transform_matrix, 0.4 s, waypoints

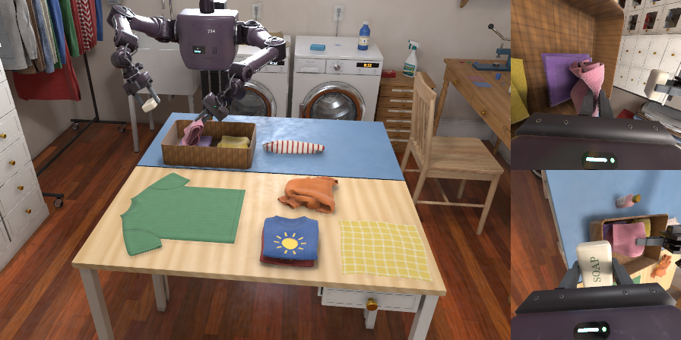R 635 -136 195, 0 47 -88, -1 88 47, 56. L 636 64 130, 0 -75 -66, 1 -66 75, 9. Base. Camera 2240 458 870, -85 -8 -51, -10 99 0
right matrix: -1.000 -0.006 0.002 0.635 -0.005 0.884 0.467 -0.136 -0.004 0.467 -0.884 0.195; gripper: 0.056
left matrix: 1.000 0.006 -0.001 0.636 0.003 -0.663 -0.749 0.064 -0.005 0.749 -0.663 0.130; gripper: 0.009
base: 0.000 0.000 0.000

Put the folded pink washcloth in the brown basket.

right matrix: -1.000 -0.006 0.001 0.635 -0.005 0.884 0.467 -0.136 -0.003 0.467 -0.884 0.195; gripper: 0.052
left matrix: 1.000 0.006 -0.006 0.636 0.003 -0.898 -0.440 0.149 -0.008 0.440 -0.898 0.094; gripper: 0.007
